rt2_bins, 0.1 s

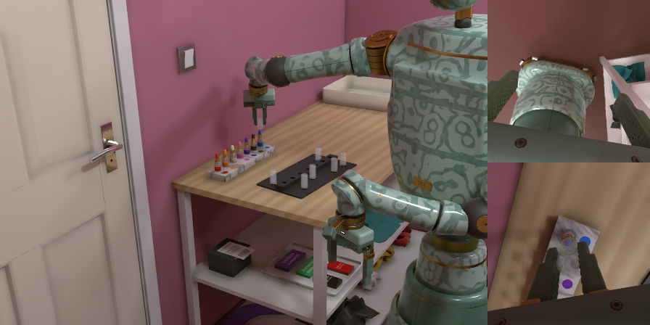R 92 -801 124, -13 -17 -98, -83 56 1, 21. L 385 -5 17, 0 0 -100, 0 -100 0, 110. Base. Camera 1239 897 801, -49 -78 -38, -84 55 -4

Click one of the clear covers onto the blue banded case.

0 128 128 128 128 128 128 255 128 128 128 128 128 128 0 128 128 128
